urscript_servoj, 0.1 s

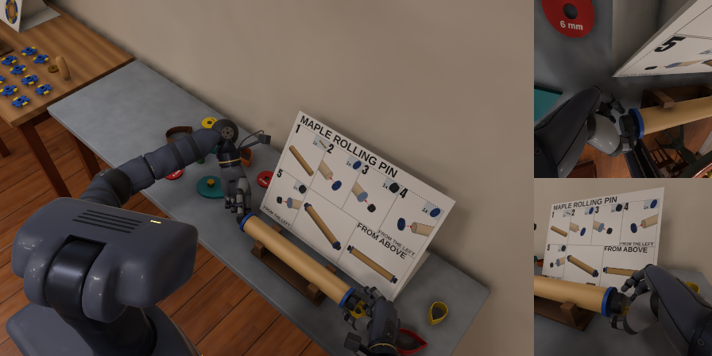R joints 10 59 -36 126 26 -23 74, 471 -130 861, 21 71 -67, 95 1 30, 29, tips 15 17 124, 15 77 125, 6 43 74, -10 40 66, -22 39 59. L joints 46 44 -41 76 99 -104 64, 469 224 856, -67 -71 -22, -30 -1 95, 29, tips 15 -17 124, 15 -77 126, 6 -43 74, -10 -40 66, -21 -39 60. Torso joints 637. Base. Camera 20 -274 1795, 48 44 -76, 68 -73 0
servoj([0.1744, 1.0266, -0.6360, 2.1917, 0.4504, -0.4082, 1.2896]) # right
rq_move(179) # right
set_thumb([0.015, 0.017, 0.124]) # right
set_index([0.015, 0.077, 0.125]) # right
set_middle([0.006, 0.043, 0.074]) # right
set_ring([-0.010, 0.040, 0.066]) # right
set_little([-0.022, 0.039, 0.059]) # right
servoj([0.7944, 0.7723, -0.7113, 1.3309, 1.7210, -1.8150, 1.1160]) # left
rq_move(179) # left
set_thumb([0.015, -0.017, 0.124]) # left
set_index([0.015, -0.077, 0.126]) # left
set_middle([0.006, -0.043, 0.074]) # left
set_ring([-0.010, -0.040, 0.066]) # left
set_little([-0.021, -0.039, 0.060]) # left
set_torso([0.637])
set_base([0.000, 0.000, 0.0000])

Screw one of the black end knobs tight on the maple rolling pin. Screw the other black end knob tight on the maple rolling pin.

servoj([0.1900, 1.0279, -0.6467, 2.1899, 0.4670, -0.4182, 1.2885]) # right
rq_move(213) # right
set_thumb([0.015, 0.029, 0.124]) # right
set_index([0.015, 0.065, 0.125]) # right
set_little([-0.021, 0.039, 0.058]) # right
servoj([0.7894, 0.7795, -0.7065, 1.3438, 1.7201, -1.8075, 1.1137]) # left
rq_move(213) # left
set_thumb([0.015, -0.029, 0.124]) # left
set_index([0.015, -0.064, 0.126]) # left
set_middle([0.006, -0.044, 0.074]) # left
set_base([0.000, 0.000, 0.0005])
